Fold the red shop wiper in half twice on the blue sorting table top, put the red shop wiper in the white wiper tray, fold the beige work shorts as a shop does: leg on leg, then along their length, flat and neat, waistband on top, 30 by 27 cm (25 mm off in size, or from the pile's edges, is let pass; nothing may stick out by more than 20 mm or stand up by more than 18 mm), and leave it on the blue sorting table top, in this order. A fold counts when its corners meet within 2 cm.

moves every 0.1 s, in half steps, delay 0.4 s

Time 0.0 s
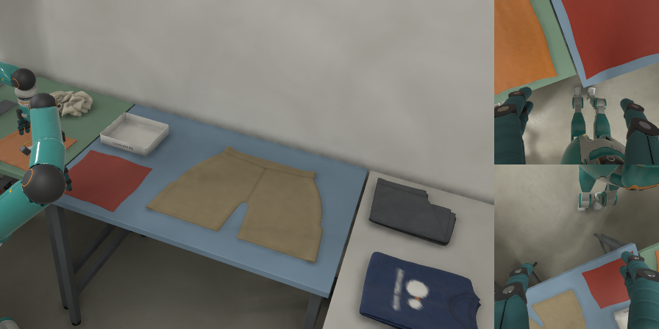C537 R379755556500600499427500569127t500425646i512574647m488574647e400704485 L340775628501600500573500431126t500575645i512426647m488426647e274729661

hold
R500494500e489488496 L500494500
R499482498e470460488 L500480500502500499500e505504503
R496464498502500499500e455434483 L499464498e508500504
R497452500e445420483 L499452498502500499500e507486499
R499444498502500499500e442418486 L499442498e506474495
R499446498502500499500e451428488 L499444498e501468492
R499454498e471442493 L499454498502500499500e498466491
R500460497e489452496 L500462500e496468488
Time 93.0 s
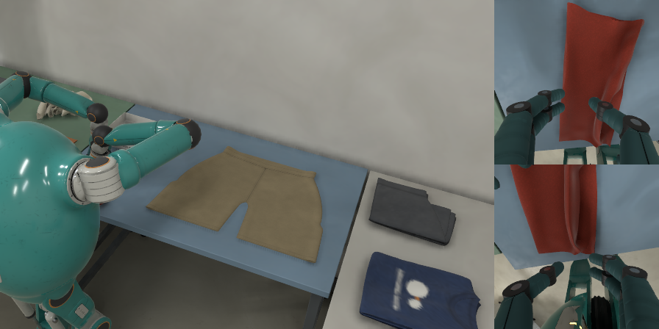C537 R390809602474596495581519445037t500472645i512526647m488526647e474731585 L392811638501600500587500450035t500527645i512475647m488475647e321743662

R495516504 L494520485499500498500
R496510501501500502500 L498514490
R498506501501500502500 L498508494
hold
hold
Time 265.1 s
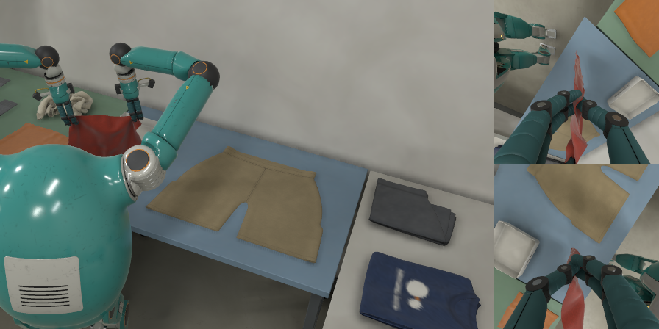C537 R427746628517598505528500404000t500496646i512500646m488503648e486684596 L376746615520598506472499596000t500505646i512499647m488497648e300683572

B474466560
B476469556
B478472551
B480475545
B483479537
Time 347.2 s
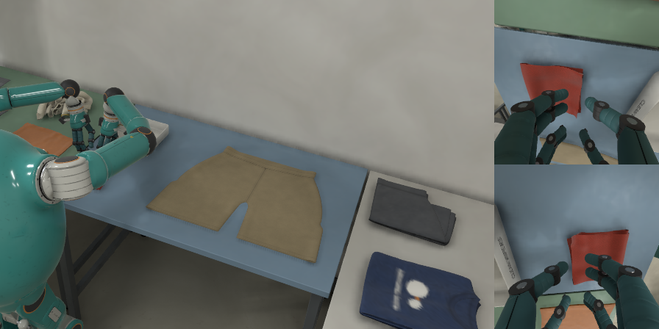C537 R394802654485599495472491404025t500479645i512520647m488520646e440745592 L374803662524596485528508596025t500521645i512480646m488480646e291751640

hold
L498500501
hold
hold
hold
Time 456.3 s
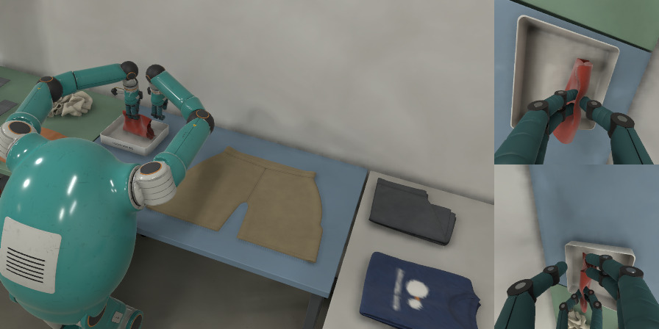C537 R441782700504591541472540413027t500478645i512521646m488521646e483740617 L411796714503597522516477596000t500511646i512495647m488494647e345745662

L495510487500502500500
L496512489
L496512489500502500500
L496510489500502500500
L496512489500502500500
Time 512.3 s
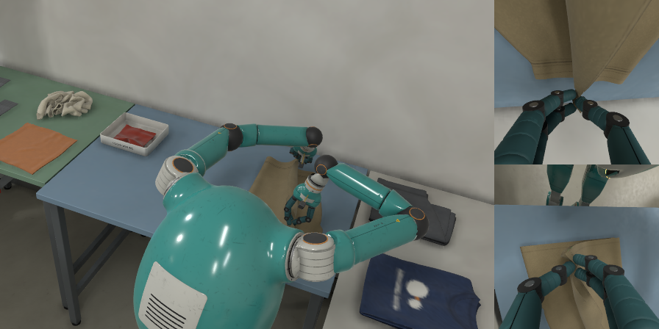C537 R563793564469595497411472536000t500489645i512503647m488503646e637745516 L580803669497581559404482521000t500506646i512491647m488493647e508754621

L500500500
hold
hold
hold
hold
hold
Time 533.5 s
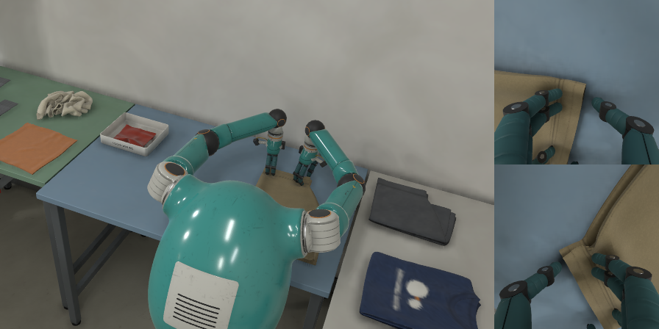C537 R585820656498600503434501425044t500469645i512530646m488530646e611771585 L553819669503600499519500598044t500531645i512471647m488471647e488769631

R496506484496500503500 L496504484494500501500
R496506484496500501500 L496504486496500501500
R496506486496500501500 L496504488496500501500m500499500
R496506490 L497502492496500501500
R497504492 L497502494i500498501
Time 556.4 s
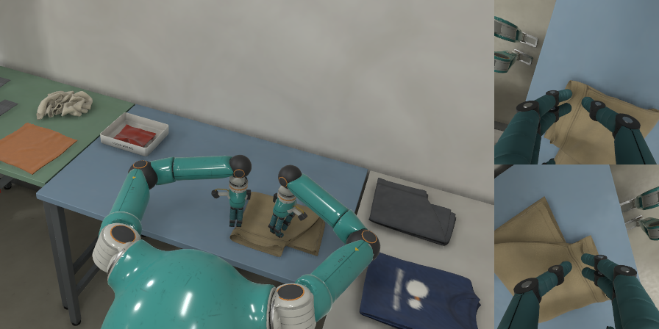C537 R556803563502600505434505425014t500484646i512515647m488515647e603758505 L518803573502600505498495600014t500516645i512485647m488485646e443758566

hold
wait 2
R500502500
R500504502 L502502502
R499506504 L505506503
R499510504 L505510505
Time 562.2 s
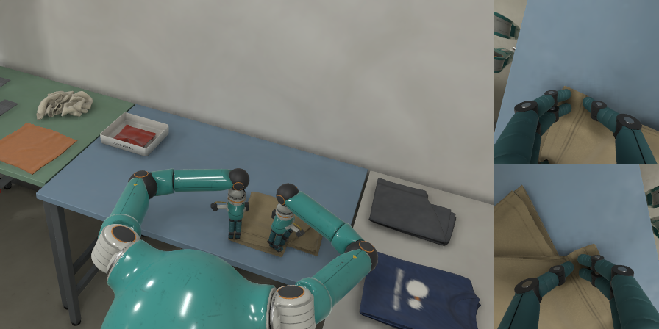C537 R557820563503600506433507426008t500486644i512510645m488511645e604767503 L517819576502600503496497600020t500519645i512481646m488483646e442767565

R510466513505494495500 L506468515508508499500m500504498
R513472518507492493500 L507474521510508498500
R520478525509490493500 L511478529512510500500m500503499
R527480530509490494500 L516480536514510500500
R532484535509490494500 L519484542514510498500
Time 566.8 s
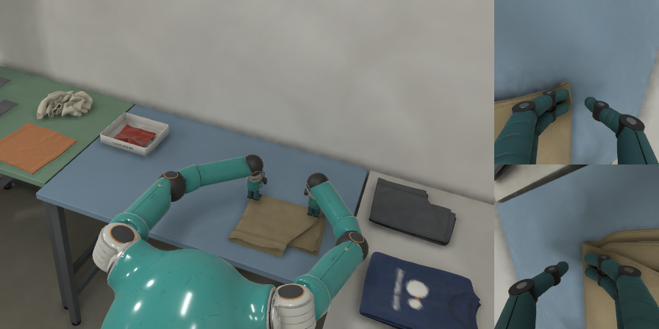C537 R592816611518584550472553420023t500479645i512519647m488519646e597764508 L539815630517585550529447580023t500521645i512481646m488481646e465763561

L500502502
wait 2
Lm500499500
R500502500 L500504502
R500506500 Li500499501
R500508502i500501500 L500506500
R500508502 L500506500
R500508500 L498506502
R500510500m500500501 L500508502m500498501
hold
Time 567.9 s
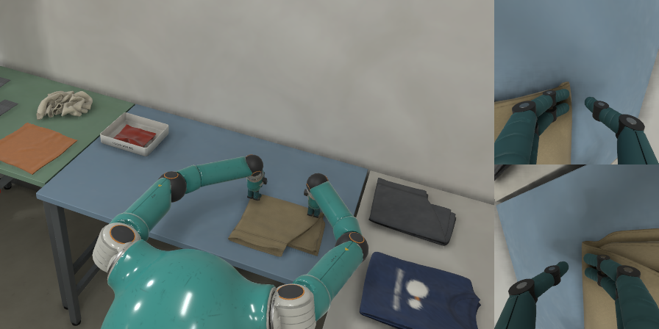C537 R592817611518584550472553420023t500479645i512518647m488519646e597765508 L539816630517585550529447580022t500521645i512481647m488482646e465763561

Lm500497501
Ri500503501m500502501 Li500498500
R502506502 Lm500496501
Ri500504501m500503501
hold
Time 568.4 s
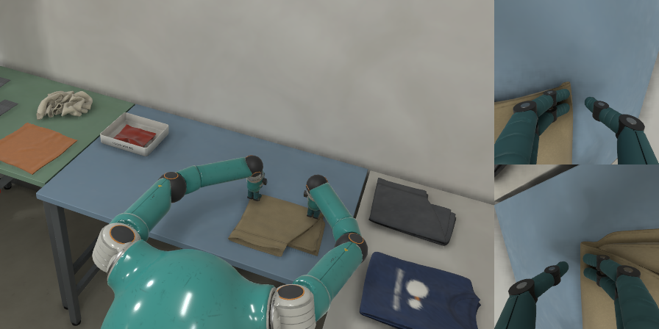C537 R592818610518585550472553420021t500479645i512517646m488517646e597765508 L539816630518585550529447580022t500521645i512482646m488482646e465764561

L498506502500500500500i500497501m500496502
R502504502i500505501m500504501 L498504502
R502500502i500505502 L500500502m500495502
R502492502 L500494502500500500500
R502486502 L500490502
R500482502i500503501 L500484502
R500478502 L500480500
R496478503i500499499m500499499 L502480500i500501500m500501500
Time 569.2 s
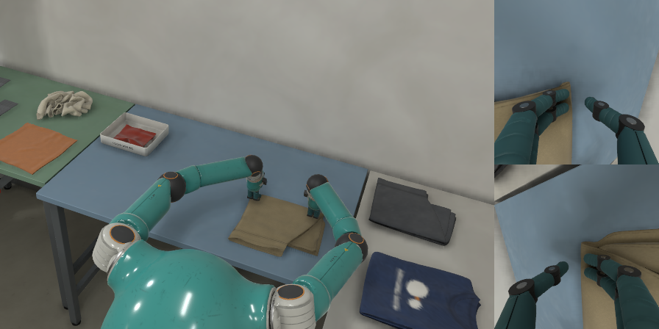C537 R592817611518585550472553420023t500479645i512520647m488519647e597765508 L539816630518585550529447580023t500521645i512481647m488480647e465763562

R490482504i500497499 L508482499m500503499
R481484507498500500500m500498499 L517484495
R473486508m500499500 L525486492
R469492509 L527492490
R471496511 L527496490
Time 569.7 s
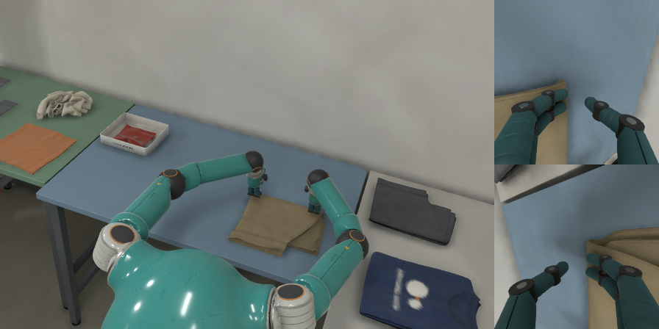C537 R592812611518584550472553420024t500479645i512521647m488520646e597762509 L539811630518585550529447580025t500521645i512480647m488479648e465761562

R469500511 L529500489
R469504509 L529506489
R471510509 L527510492
R479512507 L521512495
R487516506 L514516498
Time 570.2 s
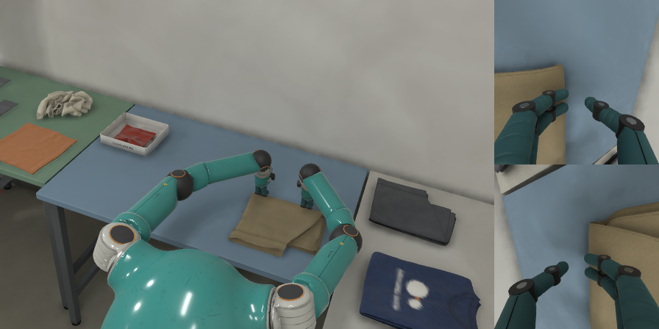C537 R584809614518585550472553420023t500479645i512519647m488519646e592761513 L546809628518585550529447580023t500521645i512480647m488480647e473760559

R495518505 L507518503
R499520504 L503520506
R503522504 L501518504
R503518504 L500516502
R503514504 L501512504
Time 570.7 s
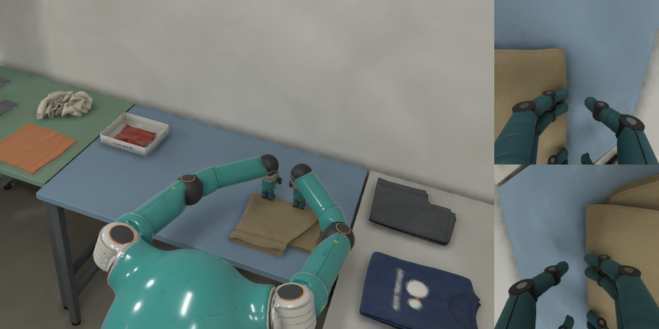C537 R579813616518585549472553420023t500479645i512519647m488519646e588763515 L551813627518585550529447580023t500521645i512480647m488480647e479761555

L500510502
hold
Li500499500
L498504502i500498500
hold
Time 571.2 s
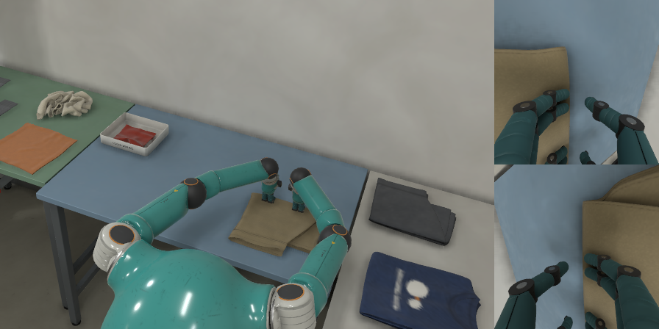C537 R579817616518585550472553420023t500479645i512519647m488519646e586765515 L552816627518585550529447580022t500521645i512482646m488482646e481763554

R500504500 Li500497501m500498501
R502508500m500501501 L498506502m500497501
R502508502 L498508502i500496501
R502508502i500501500 L498508500
R500508502i500502500 L498508500m500496501
R500510502m500503501 L498510502i500495502
Ri500503501 Lm500495501
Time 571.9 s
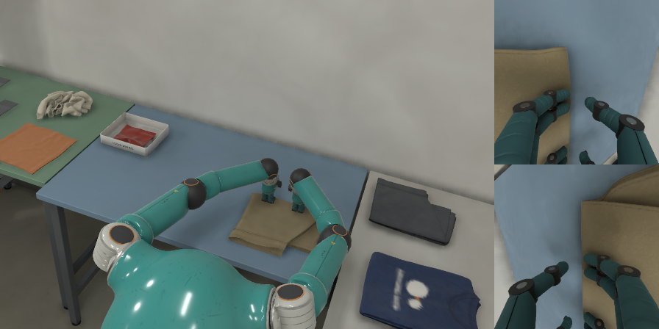C537 R579818616518585550472553420022t500479645i512518646m488518646e586765515 L552816627518585550529447580021t500521645i512483646m488483646e481763554

R502510500 Li500494502
Ri500504501m500504501
L500510500i500493502m500494502
Rm500505501 Li500493503
Ri500505502 Li500492503m500493502
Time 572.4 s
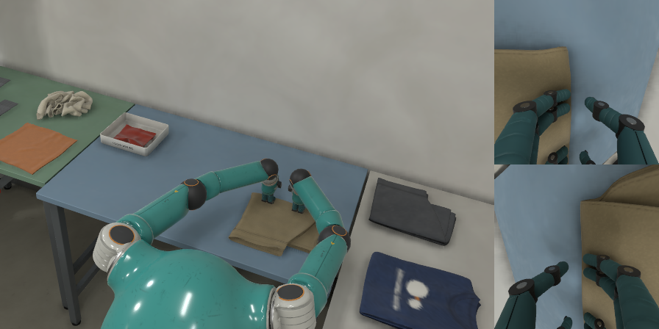C537 R579818616518585550472553420021t500479645i512517646m488517646e586766515 L552816627518585550529447580021t500521645i512483646m488483646e481763554

Rm500506502
L498508500i500492502m500493502
R502506502i500505502m500506502 L498504500i500492502m500493502
R502500502i500505502m500506502 L498500502i500491502m500493502
R502492502i500505502m500506502 L498494502m500493502
R502486502 L498490500m500494502
R500482500502502500500 L498486500i500495501
R498482500m500502500 L498482500m500498501
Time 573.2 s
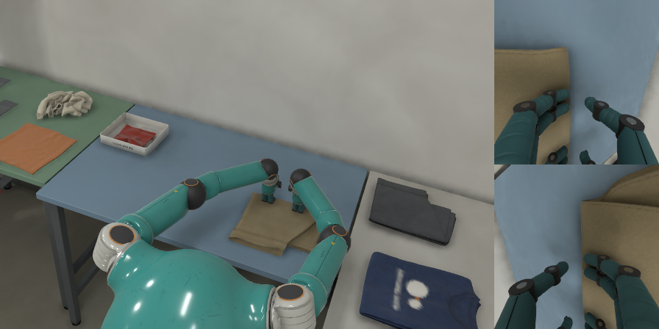C537 R579817617518585550471553420023t500479645i512519647m488519647e586765515 L552816628518585550529447580023t500521645i512481647m488481647e481763554

R494484503i500498499m500498499 L491484495i500499500m500501500
R489486506i500497498m500496498 L484486490i500505499m500504499
R481488507m500496499 L474490488498500500500i500506498m500505498
R475490506i500498499 L469492483
R475494506 L467494481i500503499
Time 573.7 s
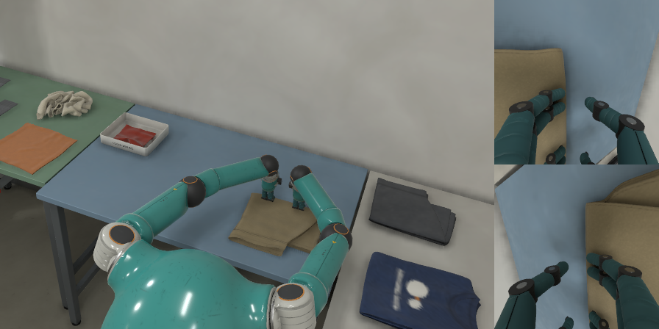C537 R579813617518585550471553421027t500479645i512522648m488523648e587763515 L551812627518585550529447580029t500521645i512475648m488476648e479761556

R477496508 L467496481
R477500508 L469500483m500501500
R477502508 L471502482
R477504508 L469506481
R475506506 L469508483
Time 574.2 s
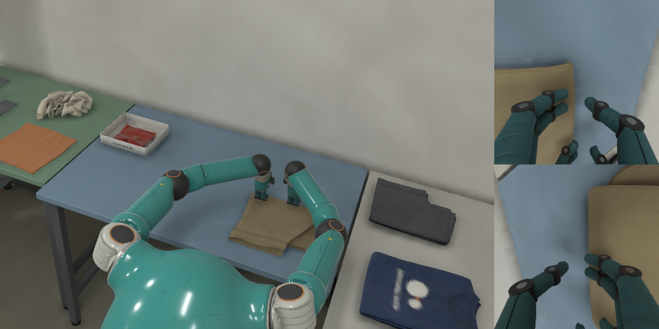C537 R573811619518585550471553421023t500479645i512519646m488519647e582762518 L543810623518585550529447580023t500521645i512480646m488480647e464761562

R481508505 L473508486
R485510506 L480510489
R493512505 L487514496
R496516503 L494518501
R501520504 L496518501
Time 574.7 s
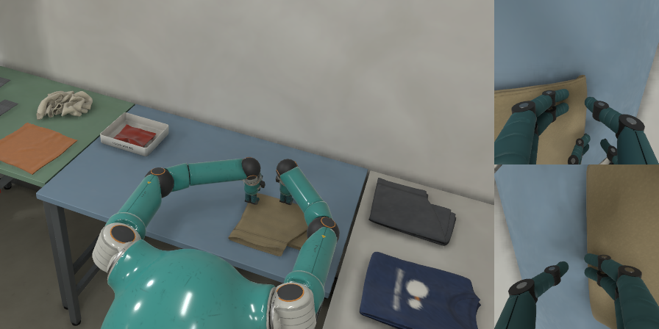C537 R566812621518585550471553421023t500479645i512519646m488519647e577762520 L534811618518585549529447580023t500521645i512481646m488481647e453763564

R503520504 L498518500
R502516502 L498514500
R502512502 L500510500
R502508502 L500506500
Lm500499500
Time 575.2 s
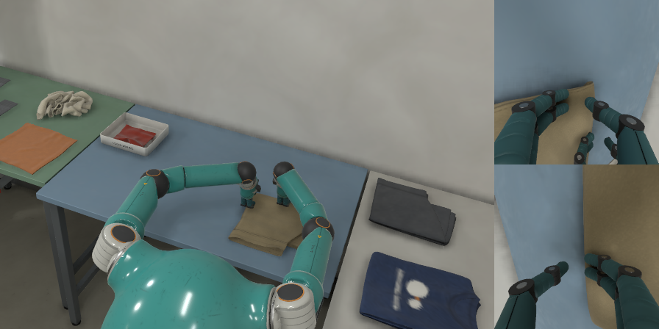C537 R566816622518585550471553421023t500479645i512519646m488519647e574764520 L533815617518585549529447580023t500521645i512481646m488481647e451765565

R500504500
Rm500501500
Ri500501501
R502506502m500502500 L500504502m500498501
R502508502m500502501 L500506502
R500508500 L500508500
R500508500i500502501m500503501 L500508500m500497501
R502510502i500503501
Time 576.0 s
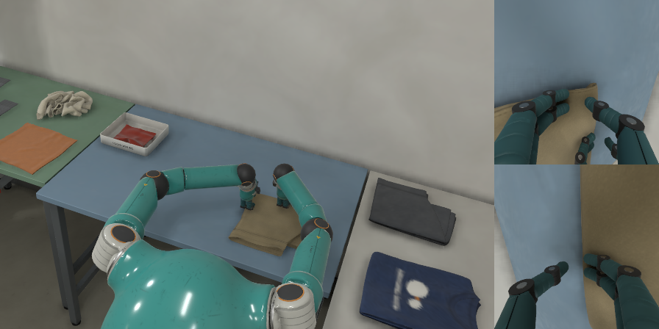C537 R566817622518585550471553421022t500479645i512518646m488518646e574765521 L532817617518585549529448580022t500521645i512481646m488482646e451766564

Rm500504501 L500508502i500499501m500496501
R500510500 L500510502
Ri500504501 Lm500495502
R502510502m500505501 Lm500494502
Ri500505502m500506502
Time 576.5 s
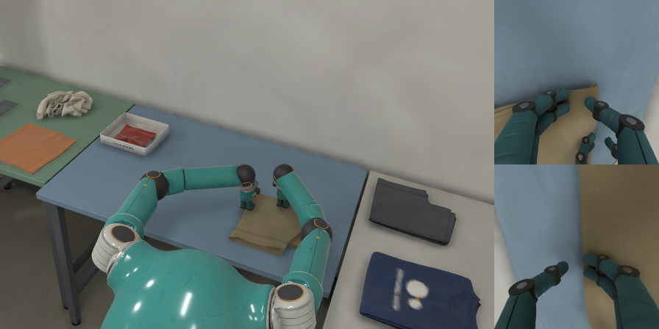C537 R566818622518585550471553421021t500479645i512517646m488517646e574765521 L532817617518585549529447580022t500521645i512482646m488483646e451766564

Ri500506502 Li500498500m500493502
hold
R502508502m500506502 L500506502m500492502
R500502502i500506501m500507502 L500500502
R500496502i500506501 L500494502m500492503
R502486502500498500500i500506501m500506502 L500484502
R500478500498498500500 L500476500
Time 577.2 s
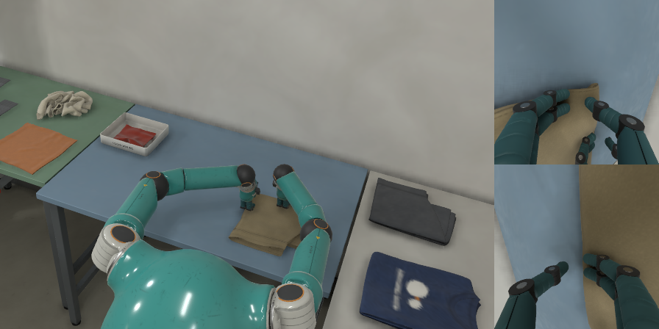C537 R566818622518585550471553421022t500479645i512518646m488518646e574765521 L533817617518585549529448580022t500521645i512481647m488483646e451767564

R500472498 L500472500i500501500
R501472496498500500500i500497500m500499500 L500474498498498502500m500501499
R510474486494500503500i500496499m500496498 L499476494496498503500m500504498
R516476475492500503500 L498478490494500503500m500505498
R521478464492500503500i500497499 L496478486492500503500
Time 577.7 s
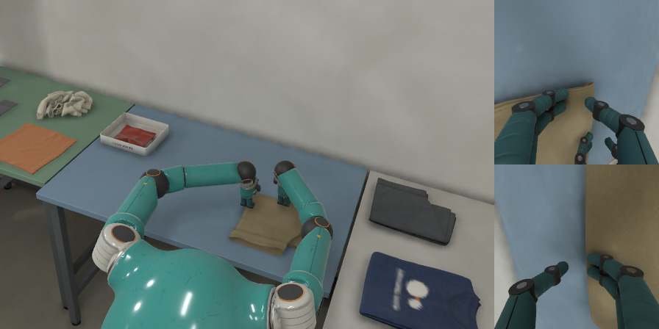C537 R566813622518585549471552420028t500479645i512524647m488524648e574763521 L532812617518585549529448580026t500521645i512481647m488476649e451764565

R525482456492500503500m500498500 L495480483492500503500
R529484451490500504500i500499500 L493484481492500503500
R528486449490500504500 L493486481490500504500
R526488449492500503500 L495488481490500504500
R527490451492500503500 L495490481492500503500
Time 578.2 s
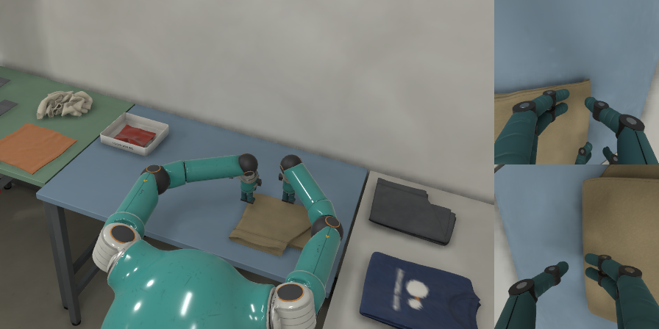C537 R570807614516588544470547417024t500479645i512519646m488520646e584760517 L532806614515588545530453583023t500521645i512481647m488480647e452760565

R523490454492500503500 L496492485494500501500
R521494456492500503500 L496492486492500501500
R519494456492500503500 L496494485492500503500
R519492456492500503500 L496494485494500503500
R519494454492500501500 L496494486494500503500
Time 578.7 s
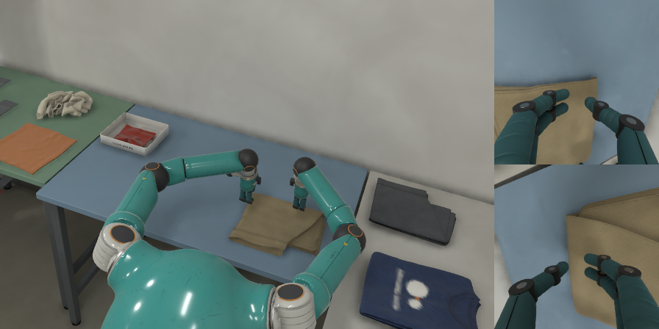C537 R578803600513592538469540414023t500479645i512519646m488519647e597759509 L530803609513592538531460586023t500521645i512481647m488480647e451758565

R519496454492500501500e532492469 L496494486494500503500
R519496454494500503500e532490469 L496496486494500503500
R517496457494500503500 L496496486494500501500
R516496459494500503500 L496496488494500501500
R514498463494500501500 L496498490494500503500
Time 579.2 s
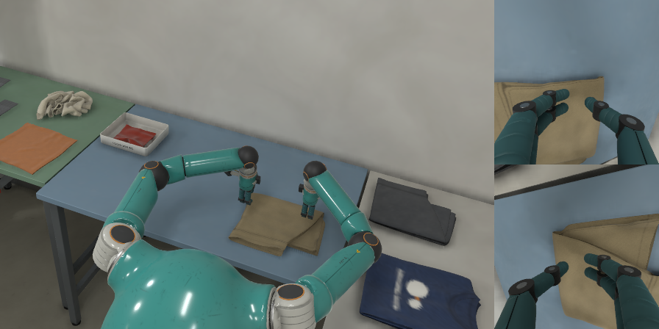C537 R583802587511594532468534411023t500479645i512519646m488519647e606758502 L529801605511594532532466588023t500521645i512481647m488480647e451757565

R511498470494500501500 L497498492496500503500
R508500476496500503500 L499500492496500501500
R505500481496500503500 L499500494
R504500485 L499500496498500500500
R503500493 L498500498
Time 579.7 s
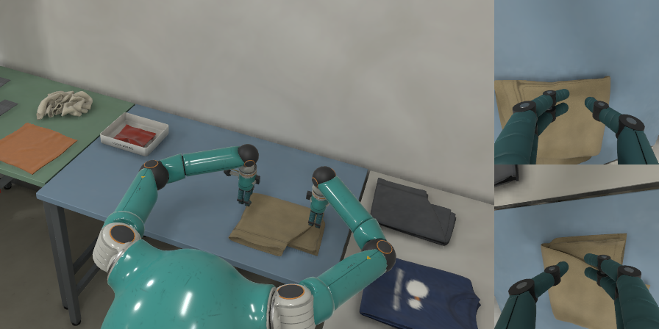C537 R587801577510596527468529410023t500479645i512519646m488519647e613757494 L528801601510596528532471590023t500521645i512481647m488480647e451756565

hold
hold
L500502500
R497504496502500498500 L502504498502500500500
R495510493506500497500 L501510494506500499500
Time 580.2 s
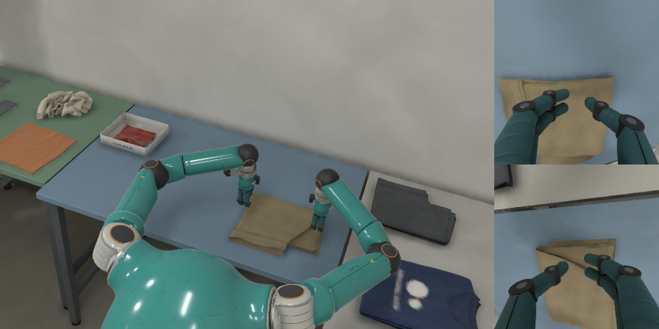C537 R588801574509596526468527409023t500479645i512519646m488519647e614757492 L528800600510596526532472590023t500521645i512481647m488480647e451757565

R494516489512500496500 L498516490510500496500
R492520487514500496500 L498520490514500496500
R490522485515500494500 L500522490515500496500
R492524485517500493500 L500524490517500493500
R494526487517500493500 L498526490517500493500
R498528490515500496500 L497524492515500494500
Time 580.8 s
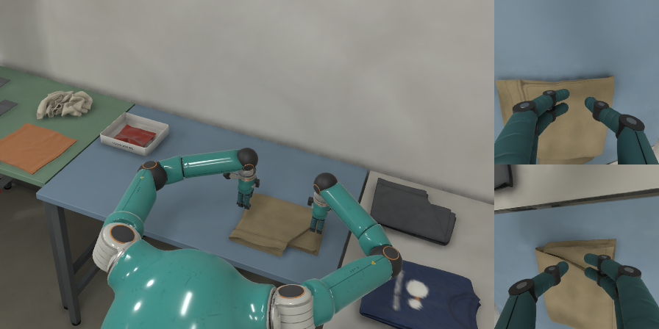C537 R587803572511594532468534411023t500479645i512519646m488519647e617759488 L528803599511594531532467589023t500521645i512481647m488480647e448759566

R501528492512500496500 L497524494510500496500
R503526493 L497524496506500497500
R503524495502500500500 L498524500
R506524497 L496520503
R506520497 L496516501
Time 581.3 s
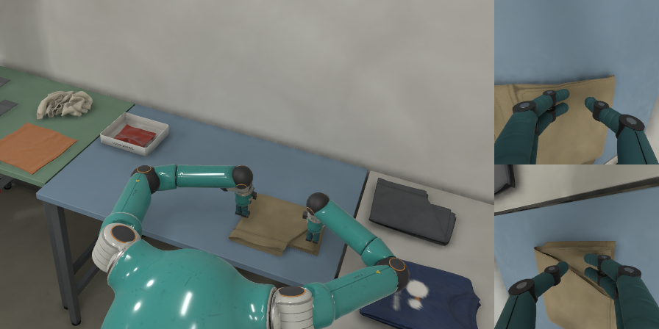C537 R586810569516588545470548417023t500479645i512519646m488519647e620763482 L527809597516588545529452583023t500521645i512481647m488480647e443764566

R504514497 L496512503
L498506502
hold
hold
R500504500i500502501 L500502500
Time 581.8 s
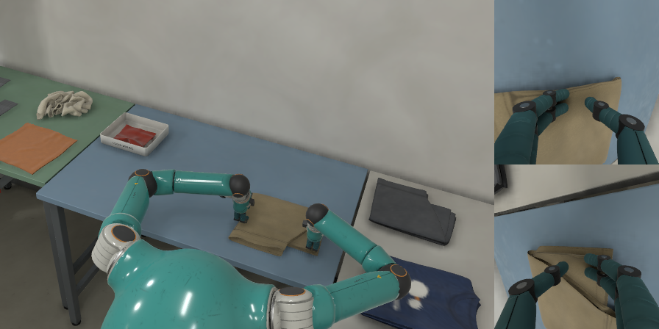C537 R587816568517587547471550418023t500479645i512519646m488519647e621765480 L527815597517587547529450582023t500521645i512481647m488480647e442766565

L500504500
R500506500 L500506500
R500506500i500504501 L500508500
R500506500 L500508500i500499500
R500506502i500505502 L500508500
R500506502i500506502
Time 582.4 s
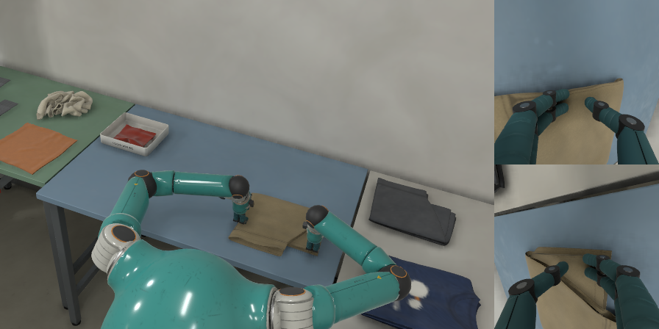C537 R587817567517587547471550418022t500479645i512517646m488519647e621766480 L526816597517587547529450582023t500521645i512482647m488481646e442767565

R500506500i500507502 L500506500
R500506500i500508503 Li500497501m500499501
Ri500509503
Ri500510503 Li500496501
Lm500498501
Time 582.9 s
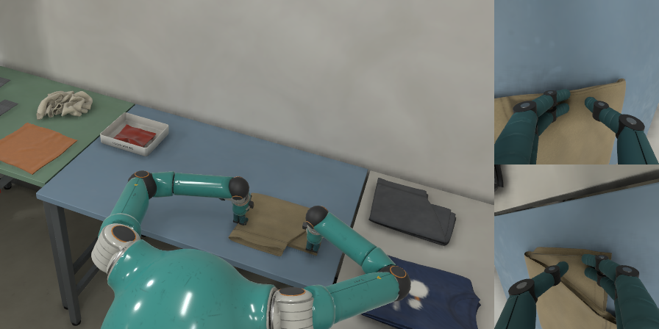C537 R587817568517587547471550418021t500479645i512515645m488519647e621766480 L526817597517587547529450582021t500521645i512483646m488482646e442768565

hold
R500502500 Li500496501m500497501
R500504500 L500506502
R500506500i500503501 Li500496501m500496502
Ri500502500 L500508500i500496501
R502506500
R502508502
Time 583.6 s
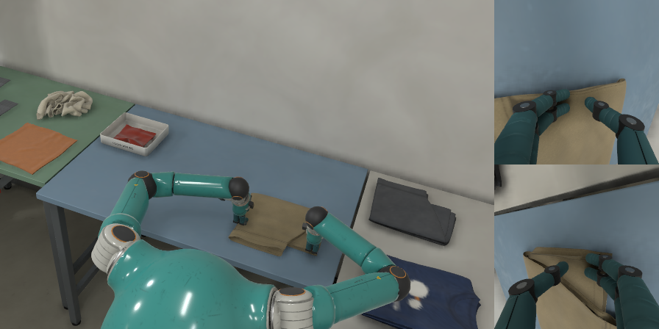C537 R587818568517587547471550418024t500479645i512522647m488519647e621766480 L526817597517587547529450582022t500521645i512482646m488482646e442768565

Ri500503501m500501500 Li500495501
Ri500503501 Lm500495501
R502506502m500502500 L500510502
Lm500494501
Lm500494502
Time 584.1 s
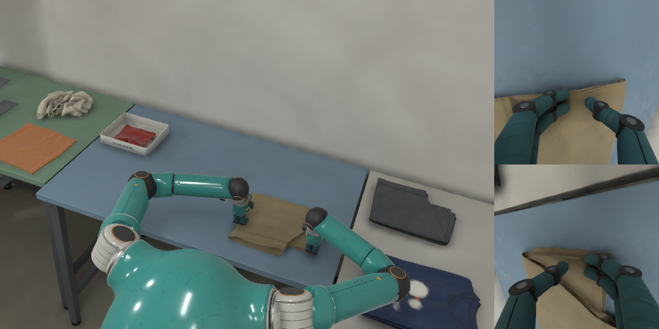C537 R587819567517587547471550418022t500479645i512519646m488518646e621767480 L527817597517587547529450582022t500521645i512481646m488482646e442768565

Ri500503502m500503501
Li500497502m500494503
R500500502 L500502500m500493503
R500490502m500503501 L500492500498500502500
R502476502498500500500m500503501 L500480502496500503500
R502460500496500503500 L500464502496500503500i500499500
R500452498492500503500i500498499m500499500 L498452498494500503500i500501499
R499450496488500504500 L495452493490500504500i500503499m500503499
R497452492488500504500 L492454487488500504500m500505498
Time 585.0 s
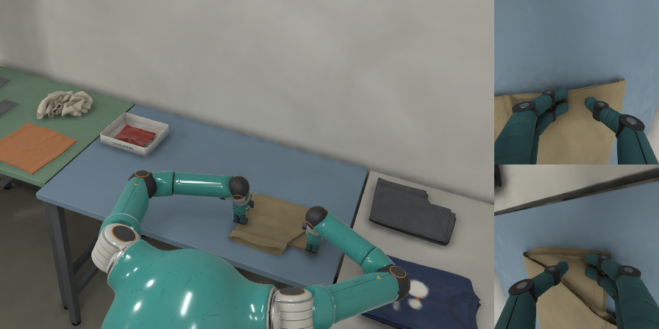C537 R587816568517587546471549418025t500479645i512521648m488520647e621765480 L527815597516588545530452582025t500521645i512478648m488478648e443766565

R496454485488500504500 L487456480487500506500i500502499
R495456479487500506500 L483458470487500506500
R494460477487500506500 L480462463488500504500
R495468479490500504500 L481470467490500504500
R495478483492500501500 L484480474492500503500
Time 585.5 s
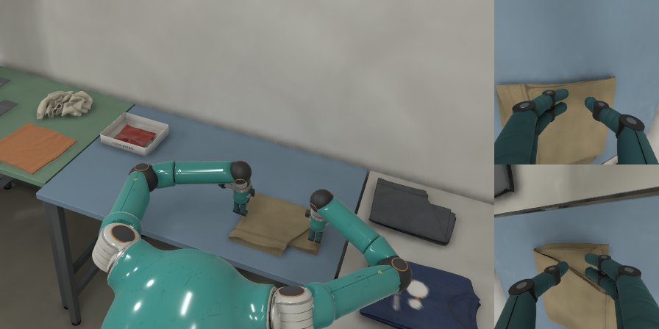C537 R587803565514592538469540414024t500479645i512520647m488520647e620758482 L525803594513592537531461586024t500521645i512481647m488480647e443759566

R496486488494500501500 L489488483494500503500
R497496494 L495496493
R500500498 L500500498
hold
hold
